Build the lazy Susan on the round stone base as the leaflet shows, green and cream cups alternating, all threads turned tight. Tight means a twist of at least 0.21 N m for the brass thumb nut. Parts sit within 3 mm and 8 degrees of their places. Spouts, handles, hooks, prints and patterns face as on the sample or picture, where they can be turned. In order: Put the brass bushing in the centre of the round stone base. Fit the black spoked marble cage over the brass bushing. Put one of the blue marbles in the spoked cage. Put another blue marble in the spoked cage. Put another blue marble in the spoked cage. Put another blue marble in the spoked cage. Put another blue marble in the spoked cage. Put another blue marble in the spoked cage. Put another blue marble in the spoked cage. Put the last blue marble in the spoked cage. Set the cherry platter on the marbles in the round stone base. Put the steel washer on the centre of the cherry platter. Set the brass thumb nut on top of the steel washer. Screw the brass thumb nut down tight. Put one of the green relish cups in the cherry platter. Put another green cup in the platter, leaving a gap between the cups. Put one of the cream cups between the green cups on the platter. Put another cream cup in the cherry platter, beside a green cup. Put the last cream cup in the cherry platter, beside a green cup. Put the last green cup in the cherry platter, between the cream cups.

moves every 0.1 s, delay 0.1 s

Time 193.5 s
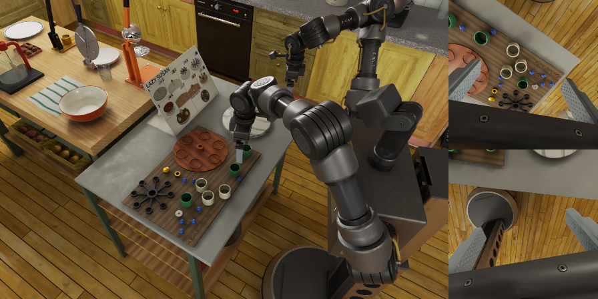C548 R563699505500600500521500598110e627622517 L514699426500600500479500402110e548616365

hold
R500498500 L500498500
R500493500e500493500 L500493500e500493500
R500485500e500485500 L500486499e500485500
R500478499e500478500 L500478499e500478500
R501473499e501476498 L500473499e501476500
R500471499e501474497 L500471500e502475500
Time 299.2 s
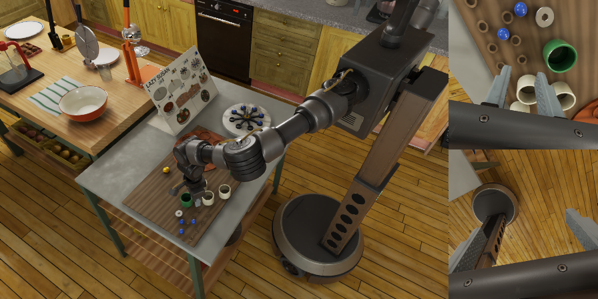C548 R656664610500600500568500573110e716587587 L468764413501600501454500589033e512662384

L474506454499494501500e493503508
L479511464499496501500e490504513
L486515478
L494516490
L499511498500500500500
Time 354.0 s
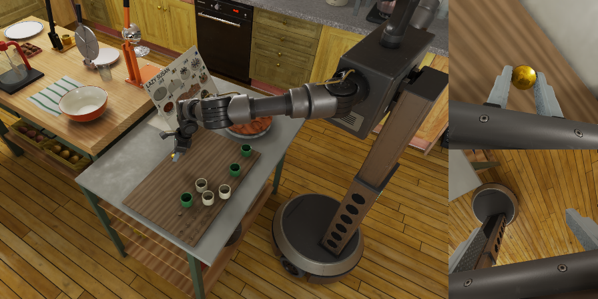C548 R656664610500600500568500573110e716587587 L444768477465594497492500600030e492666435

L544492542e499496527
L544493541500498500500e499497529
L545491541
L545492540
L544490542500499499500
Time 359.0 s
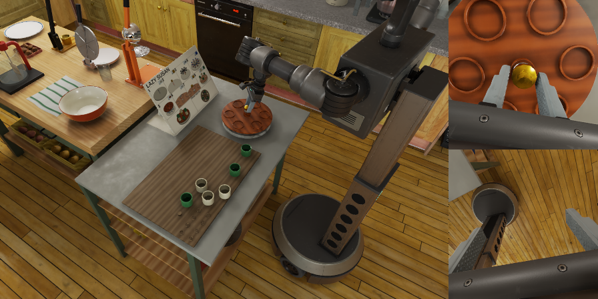C548 R656664610500600500568500573110e716587587 L528764553476597495482500598036e523660514

L500502500504500482500
L500501500503497484500
L500500500503480489500
L501499500502461496500
L501500500501449499500
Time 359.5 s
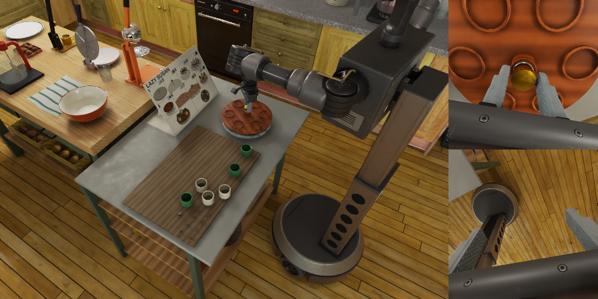C548 R656664610500600500568500573110e716587587 L528764553500600500467500594036e513662503

L500500500500446500500e498512496
L499500500500446500500
L500500500500446500500
L500500500500445500500
L500501499500448500500e500512498
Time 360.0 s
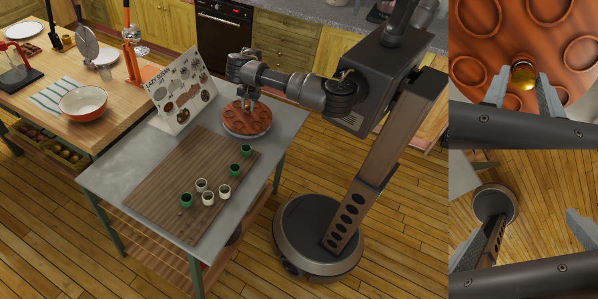C548 R656664610500600500568500573110e716587587 L528764553500600500405500532036e512669500

L500500500500460500500
L500500500500474500500e500499500
L500500500500488500500
hold
hold
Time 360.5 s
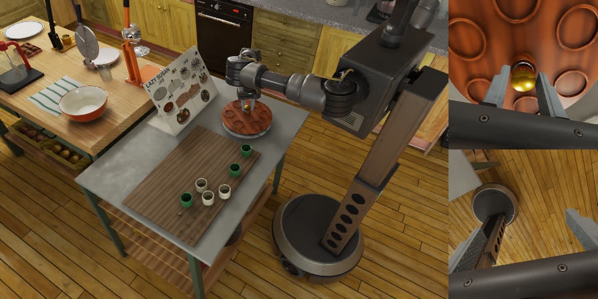C548 R656664610500600500568500573110e716587587 L528764553500600500402500482036e512671500

L500499500500500500489
hold
hold
hold
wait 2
L501500500500522500493
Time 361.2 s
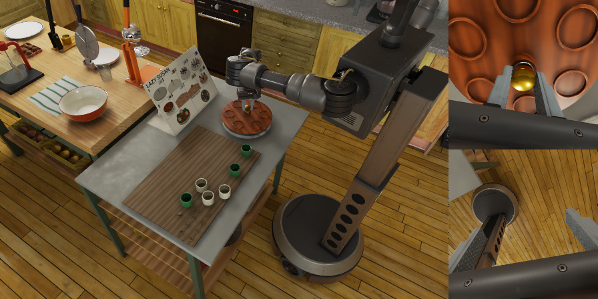C548 R656664610500600500568500573110e716587587 L527764553500600500402500482030e512671500

L501500500500543500504
L501500500500557500500e502486506
L501500500500557500500
L501500500500558500500
L501500500500558500500
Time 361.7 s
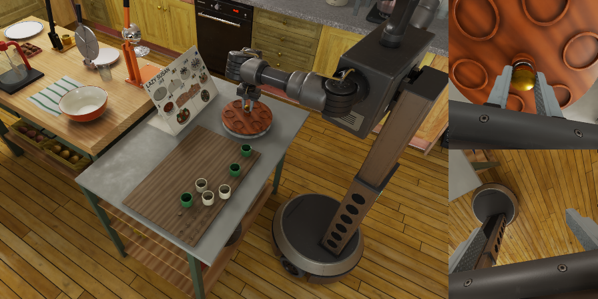C548 R656664610500600500568500573110e716587588 L527764553500600500415500553030e512667501

L501500500500558500500e504484508
L501500500500559500500
L501500500500558500500
L501500500500558500500
L501500500500558500500
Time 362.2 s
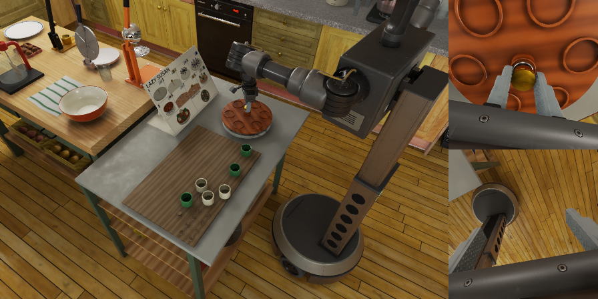C548 R656664610500600500568500573110e716587588 L527764553500600500497500600030e514660504

L501500500500558500500
Re500501500 L501500499500558500500e502497502
Re500502500 L501500499500559500500e500500500
L501500499500558500500e498503498
Re500501498 L501500499500558500500e501500501
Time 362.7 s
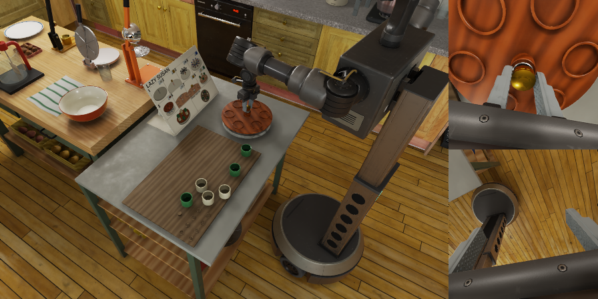C548 R656664610500600500568500573110e716587588 L527764553500600500581500558030e515656505

L501500499500558500500e500501500
L501500499500558500500e500501500
Re500499502 L501500499500557500500e501500501
Re500502501 L501500499500558500500e500501500
L501500499500558500500e500499501
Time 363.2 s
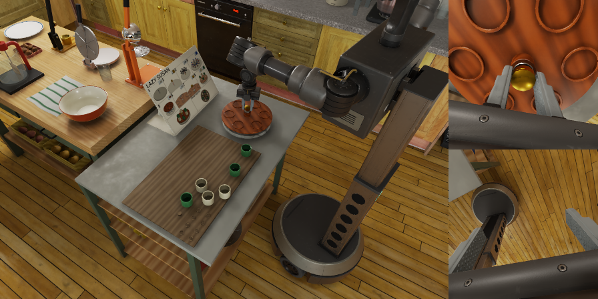C548 R656664610500600500568500573110e716587588 L528764553500600500594500466030e515656506

L500500499500558500500e500500500
Re500501498 L500500499500558500500e500501500
L500500499500556500500
L500500500500543500500e502498502
L500500500500528500510
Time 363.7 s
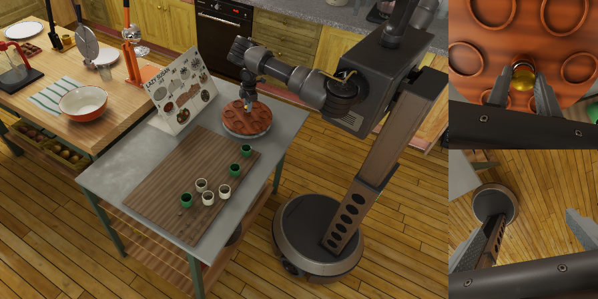C548 R656664610500600500568500573110e716588587 L528764553500600500527500404030e516656506

L500500500500513500506
hold
hold
L500500499500496500500
L500500499500478500500
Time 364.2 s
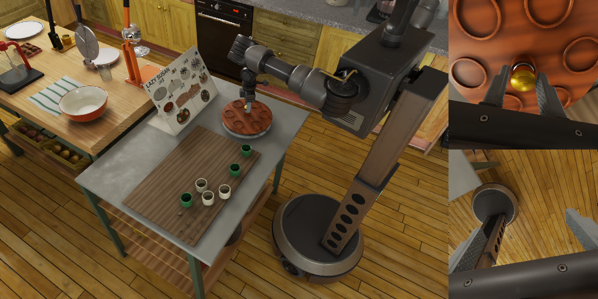C548 R656664610500600500568500573110e716587588 L528764553500600500510500401036e516655507

L500500499500458500500
L500500500501445500500
L500500500500442500500
L500500500500441500500
L500500501500441500500
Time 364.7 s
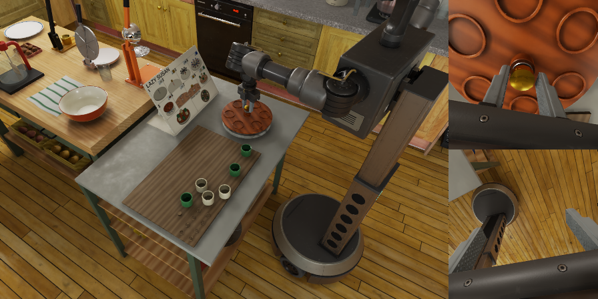C548 R656664610500600500568500573110e716587588 L528764553500600500575500434036e514660504

L500500500500441501500
L500500500500441500500
L500500500500441500500
L500500499500441500500
L500500499500442500500
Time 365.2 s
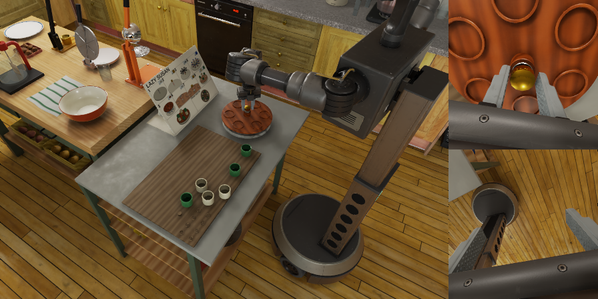C548 R656664610500600500568500573110e716587588 L528764553500600500596500527036e512668501

L500500500500442500500e500509499
L500500500500441500500e500501500
L500500501500442500500
L500499500500442500500e500498501
L500500499500442500500e500500500
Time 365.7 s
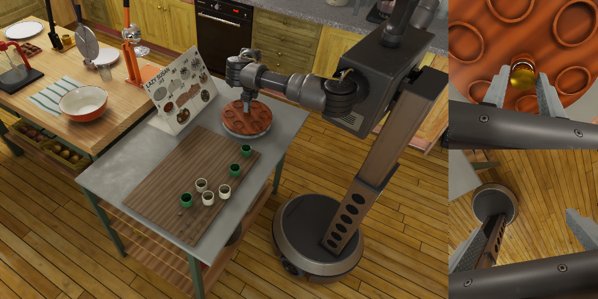C548 R656664610500600500568500573110e716587588 L528764553500600500531500595036e512672499

L500499500500442500500e501498503
L500501500500441500500e501503501
L500500500500441500500e500499500
L500500500500441500500e500500500
L500499500500442500500e500498500
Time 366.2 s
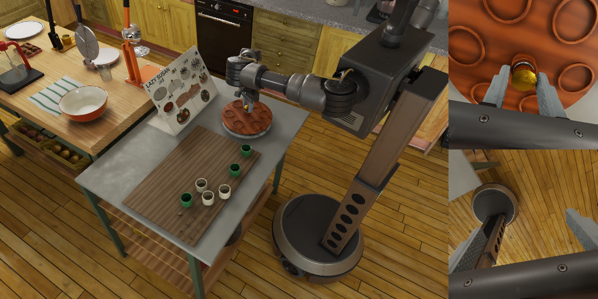C548 R656664610500600500568500573110e716587588 L528764553500600500438500579036e512672500

L500500500500441500500e500500499
L500500499500442500500e500500500
L500500499500441500500e500502500
L500500500500441500500e500501499
L500500500500444500500
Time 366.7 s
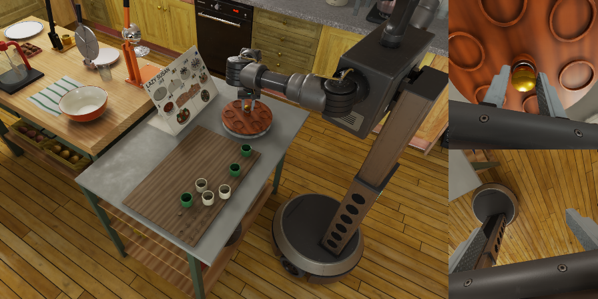C548 R656664610500600500568500573110e716587588 L528764553500600500400500492036e512672500

L500500500500457500500e500504499
L500500499500472500500
L500500500500487500500
L500500500500495500500
hold
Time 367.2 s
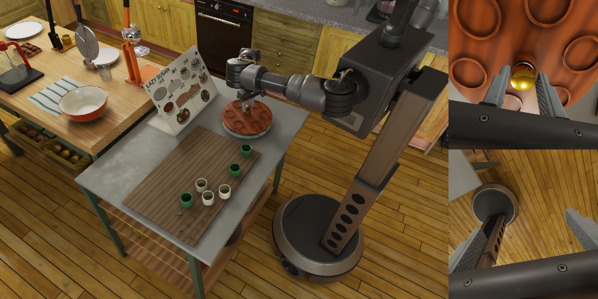C548 R656664610500600500568500573110e716588588 L527764553500600500419500442036e512673499

L501500500500500500489
hold
hold
hold
hold
hold
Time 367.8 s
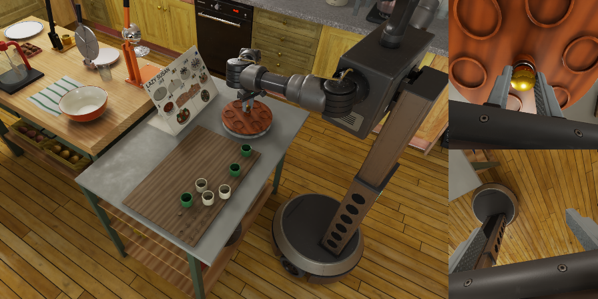C548 R656664610500600500568500573110e716588588 L528764553500600500419499441030e512673499

L500500500500500500493
L500500500500500500504
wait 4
L500500500500522499500
L500500500500544499500
L500500500500558500500e500486503
L501500500500558500500
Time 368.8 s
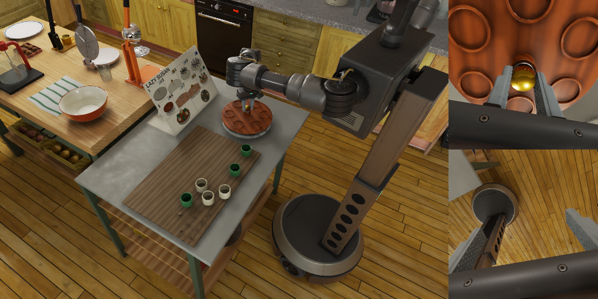C548 R656664610500600500568500573110e716588588 L528764553500600500403500474030e512672500

L501500500500558500500
L501500500500558499500e502484505
L501500500500559499500
L501500500500559500500
L501500500499559500500
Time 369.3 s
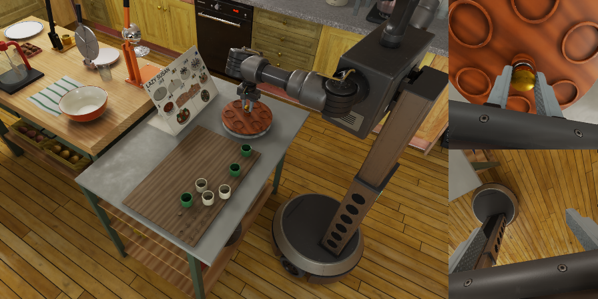C548 R656664610500600500568500573110e716587588 L527764553500600500425500566030e513665502

L501500500499559500500
L501500500499558500500e507484509
L501500500499559500500
Re500500500 L501500500499558500500e504491505
L501500499499558500500
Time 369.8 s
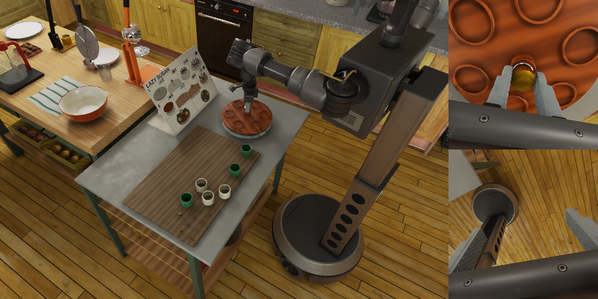C548 R656664610500600500568500573110e716587588 L527765553500600500513500599030e515658505

L501500499499559500500e502499502
Re500500500 L501500499499559500500e501501501
L501500499499558500500e501502501
Re499499500 L501500499499558500500e501501501
L501500499500559501500e501499501
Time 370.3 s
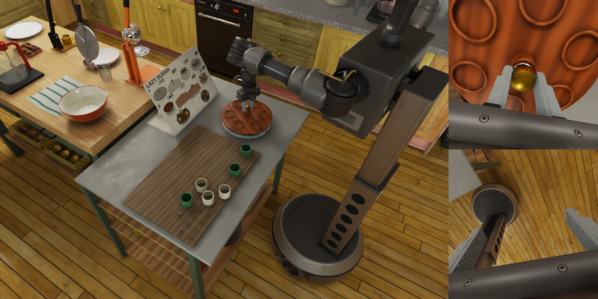C548 R656664610500600500568500573110e716587588 L527765553500600500590499544030e515657505

L501500499500559501500e500499501
Re500500501 L501500499500558501500e501500501
L501500499500559501500e500500501
L500500499500559501500e500502500
L500500499500559501500e499502500
